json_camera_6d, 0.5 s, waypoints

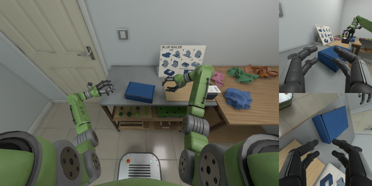R 204 -53 709, -62 26 74, -60 -76 -24, 36, tips 18 -26 147, 18 26 147, -18 26 147, -18 -26 146. L -219 -55 711, 87 -39 30, 49 66 -57, 42, tips 19 29 146, 18 -29 147, -18 -29 147, -18 29 147. Base. Camera 1536, 0 -61 -79
{"right": {"position": [0.204, -0.053, 0.709], "rotation": [-0.502, 0.591, -0.631, -0.601, -0.763, -0.238], "gripper": 0.036, "thumb": [0.018, -0.026, 0.147], "index": [0.018, 0.026, 0.147], "middle": [-0.018, 0.026, 0.147], "ring": [-0.018, -0.026, 0.146]}, "left": {"position": [-0.219, -0.055, 0.711], "rotation": [-0.020, -0.643, -0.766, 0.490, 0.661, -0.568], "gripper": 0.042, "thumb": [0.019, 0.029, 0.146], "index": [0.018, -0.029, 0.147], "middle": [-0.018, -0.029, 0.147], "ring": [-0.018, 0.029, 0.147]}, "base": [0.000, 0.000, 0.000]}

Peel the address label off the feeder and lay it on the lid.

{"right": {"position": [0.256, -0.076, 0.722], "rotation": [-0.011, 0.787, -0.617, -0.615, -0.492, -0.616], "gripper": 0.036, "thumb": [0.018, -0.026, 0.147], "index": [0.018, 0.026, 0.147], "middle": [-0.018, 0.026, 0.147], "ring": [-0.018, -0.026, 0.146]}, "left": {"position": [-0.218, -0.055, 0.712], "rotation": [-0.021, -0.643, -0.766, 0.489, 0.661, -0.569], "gripper": 0.042, "thumb": [0.019, 0.029, 0.146], "index": [0.018, -0.029, 0.147], "middle": [-0.018, -0.029, 0.147], "ring": [-0.018, 0.029, 0.147]}, "base": [0.000, 0.000, 0.000]}
